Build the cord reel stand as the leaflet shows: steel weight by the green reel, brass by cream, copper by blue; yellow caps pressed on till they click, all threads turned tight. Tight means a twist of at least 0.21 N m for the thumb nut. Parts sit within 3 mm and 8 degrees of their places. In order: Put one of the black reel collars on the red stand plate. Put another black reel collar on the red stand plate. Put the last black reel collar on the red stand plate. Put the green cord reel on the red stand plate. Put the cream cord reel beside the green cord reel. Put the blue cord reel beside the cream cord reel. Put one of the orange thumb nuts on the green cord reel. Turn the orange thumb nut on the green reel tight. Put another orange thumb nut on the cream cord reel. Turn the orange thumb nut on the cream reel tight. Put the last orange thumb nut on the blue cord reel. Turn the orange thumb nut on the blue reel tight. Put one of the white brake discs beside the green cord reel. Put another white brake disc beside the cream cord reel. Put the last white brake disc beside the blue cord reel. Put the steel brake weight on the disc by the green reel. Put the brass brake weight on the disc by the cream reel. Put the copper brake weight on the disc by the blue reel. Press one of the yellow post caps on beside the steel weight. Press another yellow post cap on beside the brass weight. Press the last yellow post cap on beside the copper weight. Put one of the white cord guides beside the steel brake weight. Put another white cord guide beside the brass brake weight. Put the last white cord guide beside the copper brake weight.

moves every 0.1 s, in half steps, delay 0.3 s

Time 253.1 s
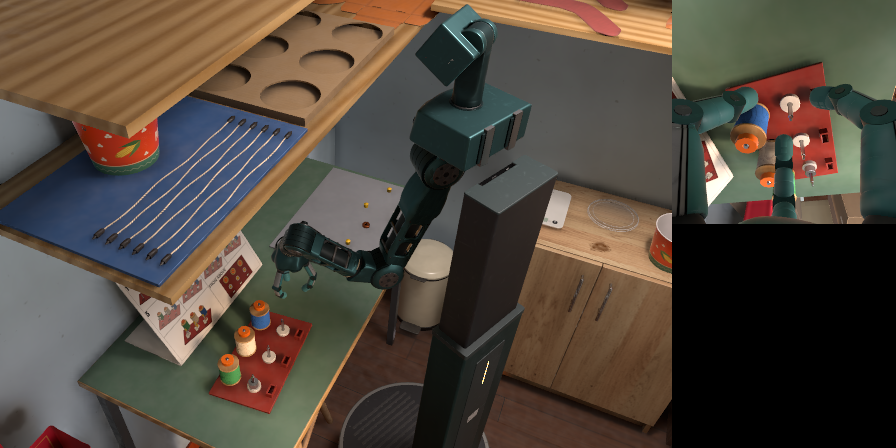C542 R469803527499600499542500409053t500465652i530517653m470517652e531783524

R547500598501530498500
R550500598501532498500
R551500596503534500500
R555498594503534500500
R557498593502536501500
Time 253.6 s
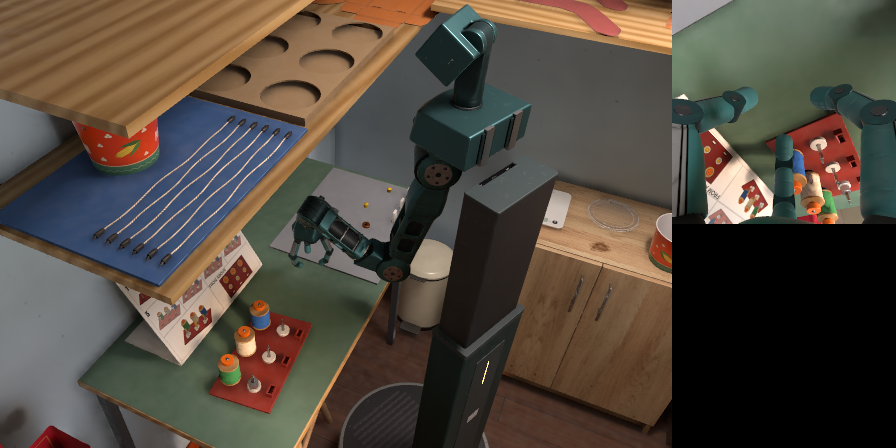C542 R480803554500600499520500402053t500465652i530517653m470517652e537785532

R559500592501536498500
R563500590501536498500
R564500588503538500500
R567500585503538500500
R570500585501538498500
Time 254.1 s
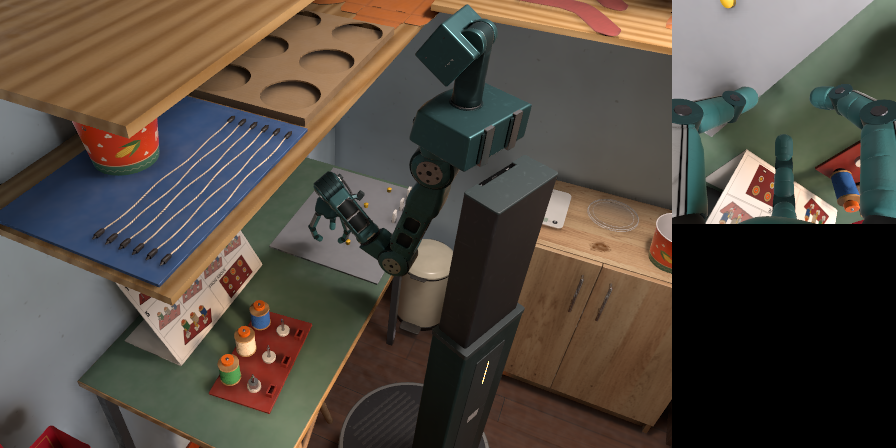C542 R497803581500600499485499401053t500465652i530517653m470517652e540785538

R572498584501536498500
R572498581501536498500
R575500581501536498500
R575500581503536500500
R576498579503536500500
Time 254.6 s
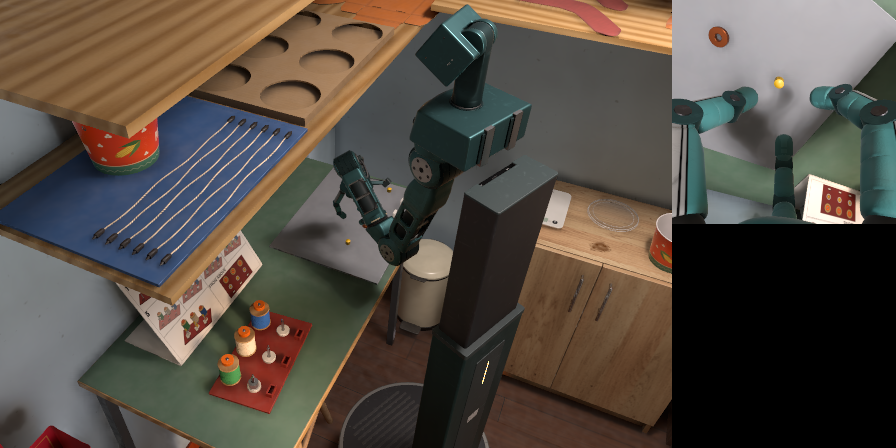C542 R515803604499600499453499412053t500465652i530517653m470517652e542784547

R576498579501536498500
R577498578501536498500
R577498578501534498500
R577498578501534498500
R577500578501534498500
